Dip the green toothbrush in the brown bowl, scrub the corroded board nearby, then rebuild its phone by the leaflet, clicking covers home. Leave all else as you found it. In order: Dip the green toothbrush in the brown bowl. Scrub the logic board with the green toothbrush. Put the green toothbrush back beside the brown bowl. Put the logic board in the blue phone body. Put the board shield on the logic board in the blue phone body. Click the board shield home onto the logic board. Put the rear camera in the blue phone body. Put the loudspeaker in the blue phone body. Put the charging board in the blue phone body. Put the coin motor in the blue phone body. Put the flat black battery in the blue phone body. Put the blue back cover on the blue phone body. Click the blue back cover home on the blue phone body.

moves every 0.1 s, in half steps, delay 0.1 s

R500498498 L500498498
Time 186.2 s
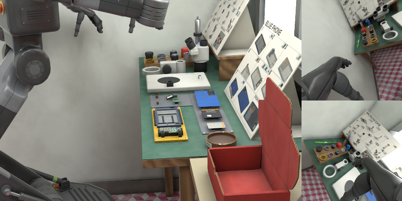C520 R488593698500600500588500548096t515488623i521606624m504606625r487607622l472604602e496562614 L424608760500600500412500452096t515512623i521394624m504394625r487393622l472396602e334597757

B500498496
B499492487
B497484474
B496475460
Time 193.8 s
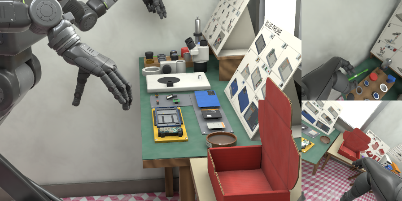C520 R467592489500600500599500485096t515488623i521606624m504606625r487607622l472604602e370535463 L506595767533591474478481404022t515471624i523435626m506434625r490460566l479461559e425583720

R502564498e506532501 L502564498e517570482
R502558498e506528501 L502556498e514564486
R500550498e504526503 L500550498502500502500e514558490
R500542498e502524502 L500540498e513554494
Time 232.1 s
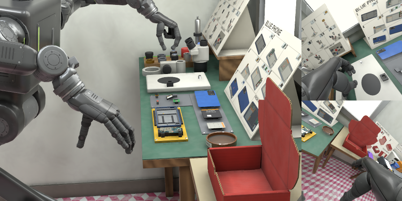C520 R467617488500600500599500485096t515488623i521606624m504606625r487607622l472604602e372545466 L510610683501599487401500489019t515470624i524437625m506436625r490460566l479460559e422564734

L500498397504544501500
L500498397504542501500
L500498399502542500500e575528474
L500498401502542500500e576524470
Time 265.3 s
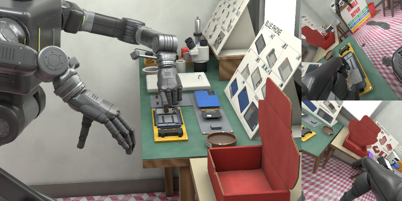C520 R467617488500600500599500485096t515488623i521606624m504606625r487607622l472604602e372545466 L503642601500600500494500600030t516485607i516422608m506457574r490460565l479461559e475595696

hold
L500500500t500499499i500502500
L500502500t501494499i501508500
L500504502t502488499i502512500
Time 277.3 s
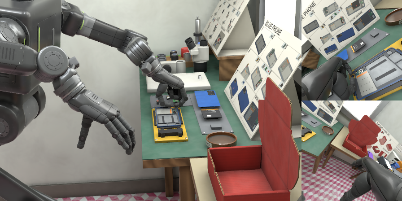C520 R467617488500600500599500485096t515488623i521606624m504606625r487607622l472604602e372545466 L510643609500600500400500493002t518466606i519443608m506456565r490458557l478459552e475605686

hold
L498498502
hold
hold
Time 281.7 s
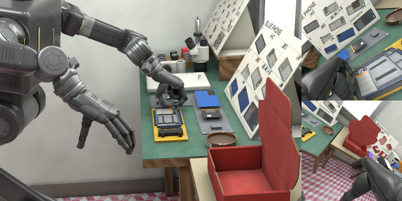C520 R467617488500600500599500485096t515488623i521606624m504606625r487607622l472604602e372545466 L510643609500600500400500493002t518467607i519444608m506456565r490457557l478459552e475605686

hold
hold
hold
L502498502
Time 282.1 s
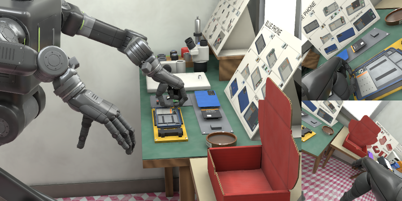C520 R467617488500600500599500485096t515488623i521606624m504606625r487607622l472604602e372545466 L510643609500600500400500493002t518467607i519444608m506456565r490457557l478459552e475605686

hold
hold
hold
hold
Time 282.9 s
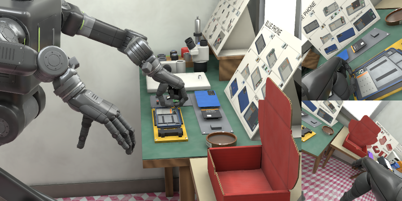C520 R467617488500600500599500485096t515488623i521606624m504606625r487607622l472604602e372545466 L510643609500600500400500493002t518467607i519444608m506456565r490457557l478459552e475605686

Lt500502500i500498500
Lt500503500i500497500
Lt500503500i499494500m500501504r500500502l501502502
Lt499501499m500500506r500500504l500501503
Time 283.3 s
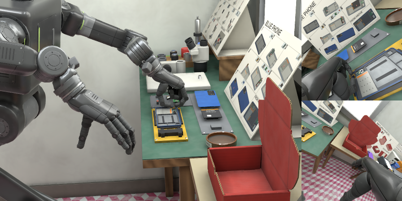C520 R467617488500600500599500485096t515488623i521606624m504606625r487607622l472604602e372545466 L510643609500600500400500493004t518468607i519442608m506456565r490457557l478459552e475605686

Li499497499m500500506r500502506l500500504
Lm500500505r500501504l500500503
Lt500499500l500500503
Lm500500502r500500502
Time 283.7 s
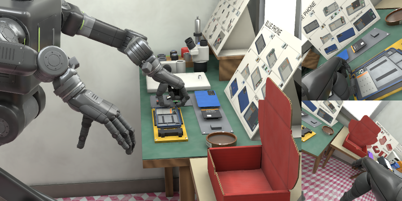C520 R467617488500600500599500485096t515488623i521606624m504606625r487607622l472604602e372545466 L510643610500600500400500493007t517469606i518437608m506456572r490459563l478459556e475605686

hold
Lm500500501
L500496502t500503500i500497500r500501501l501501501
L500490502t499509500i499491500
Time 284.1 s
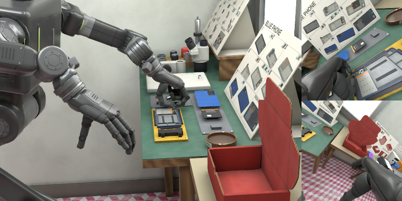C520 R467617488500600500599500485096t515488623i521606624m504606625r487607622l472604602e372545466 L510643610500600500400500493007t518469607i518437608m506457573r490459565l478460558e475605686

L499480506t499509501r500501501
L498470522l500501501
L497464542t500502500
L497472570500498500500t500501499
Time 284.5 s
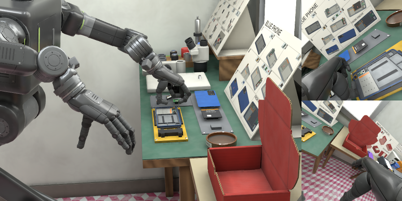C520 R467617488500600500599500485096t515488623i521606624m504606625r487607622l472604602e372545466 L510640611500600500400500493020t517477607i517429608m506457574r490460566l479461559e475604687

L496484588e463470581
L496496599500498500500e449468591
L495500594e444466586
L495502582500498500500
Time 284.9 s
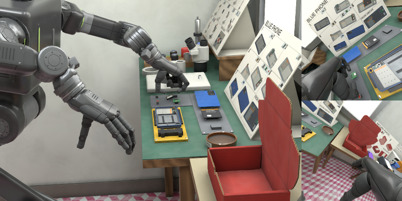C520 R467617488500600500599500485096t515488623i521606624m504606625r487607622l472604602e372545466 L510637626500600500400500492021t517478606i517428608m506457574r490460566l478461560e469599701

L495502566
L498504538
L499506516
hold
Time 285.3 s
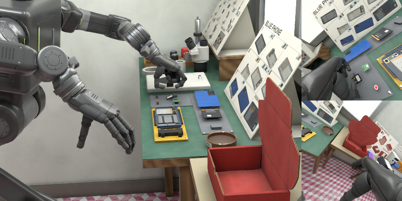C520 R467617488500600500599500485096t515488623i521606624m504606625r487607622l472604602e372545466 L509637639500600500400500491021t517478606i517428608m506457574r490460566l478461560e460594712

hold
hold
hold
L498498500499500492500
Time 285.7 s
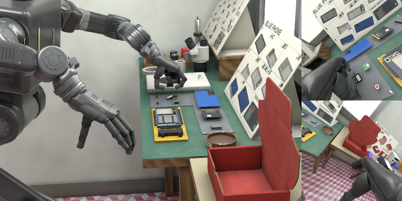C520 R467617488500600500599500485096t515488623i521606624m504606625r487607622l472604602e372545466 L509638639500600500400500491021t517478606i517428608m506457574r490460566l478461560e460594713

L494498499501500482500
L490500500503500470500
L489500502502498464500
L489500502502498462500
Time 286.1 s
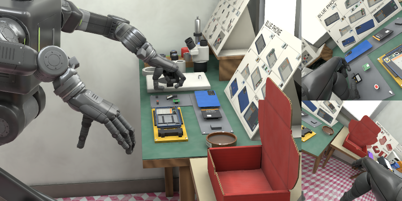C520 R467617488500600500599500485096t515488623i521606624m504606625r487607622l472604602e372545466 L509638639510599501401510491021t517478606i517428608m506457574r490460566l478461560e458595713

L490498500502500464500
L492498499503500470500
L494500499502500478500
L498500500500500488500
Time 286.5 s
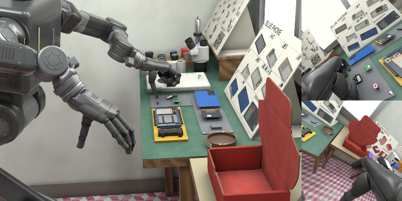C520 R467617488500600500599500485096t515488623i521606624m504606625r487607622l472604602e372545466 L507638639534594502406534491021t517478606i517428608m506457574r490460566l478461560e454599714

hold
hold
hold
hold
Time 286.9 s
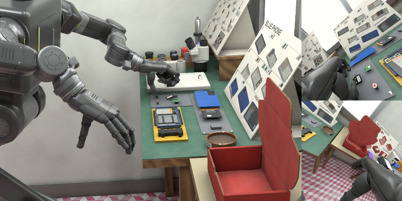C520 R467617488500600500599500485096t515488623i521606624m504606625r487607622l472604602e372545466 L507638639539592502408539491021t517478606i517428608m506457574r490460566l478461560e454600714

hold
hold
L504516499503500496500
L509530495505502495500e504512490
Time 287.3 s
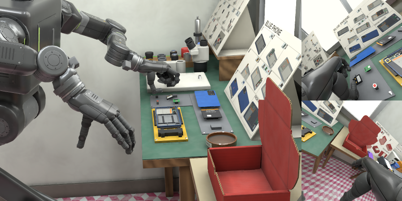C520 R467617488500600500599500485096t515488623i521606624m504606625r487607622l472604602e372545466 L507638639539592502408539491021t517478606i517428608m506457574r490460566l478461560e454600714

L509536495505502497500
L506528499
L504520501
L502516502
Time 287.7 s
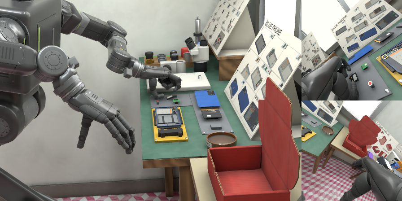C520 R467617488500600500599500485096t515488623i521606624m504606625r487607622l472604602e372545466 L509643638541591504409541493021t516478606i517428608m506457574r490460566l478461560e454603713

hold
hold
hold
L501498504t501500501i500501500
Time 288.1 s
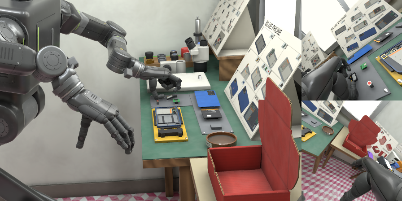C520 R466617488500600500599500485096t515488623i521606624m504606625r487607622l472604602e372545466 L509643638540592504409540493020t516477606i517428608m506457574r490460566l478461560e454602713

L501484504502502498500
L504472503504510501500t501500501
L502466500506522503500
L500470500510532504500
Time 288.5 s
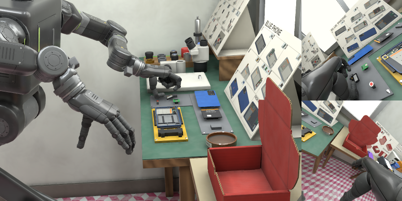C520 R467617488500600500599500485096t515488623i521606624m504606625r487607622l472604602e372545466 L509641638539592504408539496019t517477607i517429608m506457574r490460566l478461560e454601713

L500480500512536504500t500500499
L500488500514538502500
L500494500516540503500
L500496500516540501500
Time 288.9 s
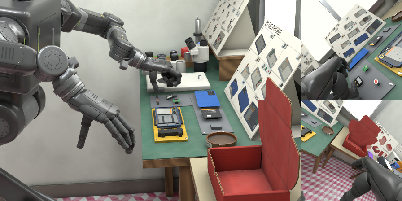C520 R467617488500600500599500485096t515488623i521606624m504606625r487607622l472604602e372545466 L509637638537593503409536519019t517477606i517429608m506457574r490460566l478461560e451593719

L500498500516540501500
L500498500516538501500
L500498500516538501500
L500496500516538501500
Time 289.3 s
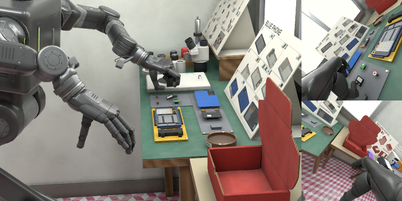C520 R467617488500600500599500485096t515488623i521606624m504606625r487607622l472604602e372545466 L509636638538593504419531549019t517477606i517429608m506457574r490460566l478461560e447586723

L500498500516540501500
L500498498516540501500
L500498498516540501500e499472506
L500498500516538501500
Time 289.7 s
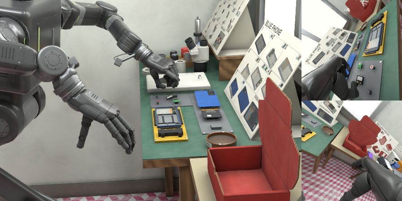C520 R467617488500600500599500485096t515488623i521606624m504606625r487607622l472604602e372545466 L509636637538592504432525569019t517477606i517429608m506457574r490460566l478461560e446583725

L500498500516538501500
L500500500516540501500
L500498498516540501500
L500498498516540501500
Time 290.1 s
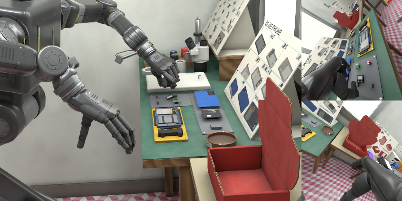C520 R467617488500600500599500485096t515488623i521606624m504606625r487607622l472604602e372545466 L509636637539592504453516587019t517477606i517429608m506457574r490460566l478461560e446578725

L498498498518540501500
L500498500518538501500
L500498500516536501500
L500498498512528502500
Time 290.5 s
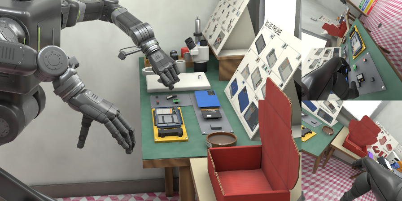C520 R467617488500600500599500485096t515488623i521606624m504606625r487607622l472604602e372545466 L509636637540592504477505597019t517477606i517429608m506457574r490460566l478461560e449576725

L500498498508522501500
hold
hold
hold
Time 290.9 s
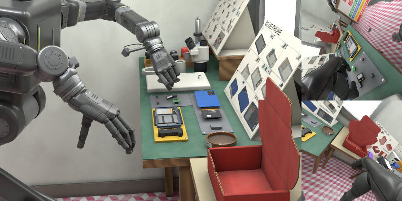C520 R467617488500600500599500485096t515488623i521606624m504606625r487607622l472604602e372545466 L509636636540592504492499600019t517477606i517429608m506457574r490460566l478461560e451575724

hold
hold
L497520504498500500500
L497540506494498499500
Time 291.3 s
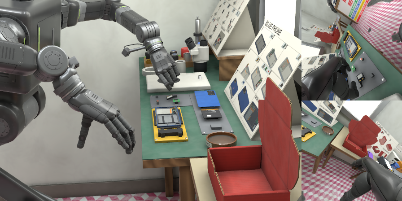C520 R467617488500600500599500485096t515488623i521606624m504606625r487607622l472604602e372545466 L509636637540592504492499600019t517477606i517429608m506457574r490460566l478461560e451575724

L499548506
L503536505
L504522501
L502514500
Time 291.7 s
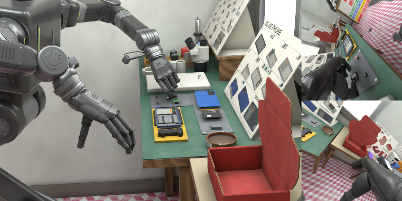C520 R467617488500600500599500485096t515488623i521606624m504606625r487607622l472604602e372545466 L509643637540592502491502600019t517477606i517429608m506457574r490460566l478461560e450577724

hold
L502500500
hold
hold
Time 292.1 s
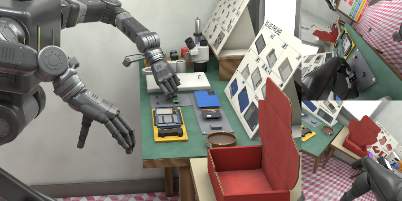C520 R467617488500600500599500485096t515488623i521606624m504606625r487607622l472604602e372545466 L509645637540592502491502600019t517477606i517429608m506457574r490460566l478461560e451578723

hold
Lt500495500i500505500
hold
Li500505500
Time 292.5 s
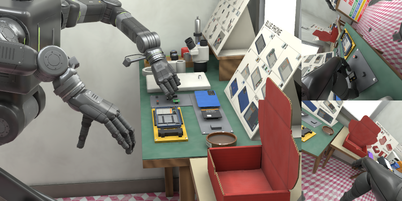C520 R467617488500600500599500485096t515488623i521606624m504606625r487607622l472604602e372545466 L510645637540592502491502600018t517477606i517430608m506457574r490460566l478461560e451578723

Li500505500
Lt500499500i500505500
Lt501498500i501505500
Lt500500499i500501499
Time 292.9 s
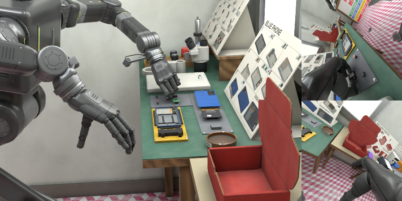C520 R467617488500600500599500485096t515488623i521606624m504606625r487607622l472604602e372545466 L510645637540591502491502600011t517473606i518436608m506457574r490460566l478461560e451578723

L500500502500500502500t500498499i500503498m500500497r500499498l501499498
Lr500500497l501499497
Lt500496499i501505498m500500497r500500497
Lm500500497r500500497l501500497
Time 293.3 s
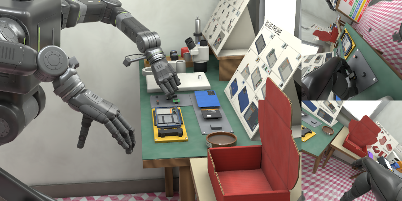C520 R467617488500600500599500485096t515488623i521606624m504606625r487607622l472604602e372545466 L510645637540592502491502600011t517472606i518436608m506457571r490460564l479460557e451578723

Lm500500497r500500497
Lm500500497r500500497l500500498
L500498500m500500497r500500497l500500498
L500490500
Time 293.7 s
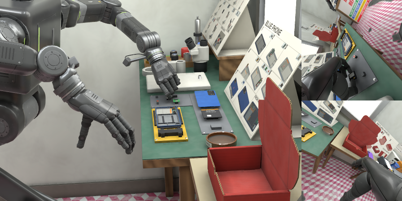C520 R467617488500600500599500485096t515488623i521606624m504606625r487607622l472604602e372545466 L510645637540592502491502600010t517472606i518436608m506457568r490460561l479461555e451578723

L501480496m500499498r500499498l500499498
L498466477
L493460452499502504500e531492483
L490466423500502512500m500500499r500499499l500499499e559498463
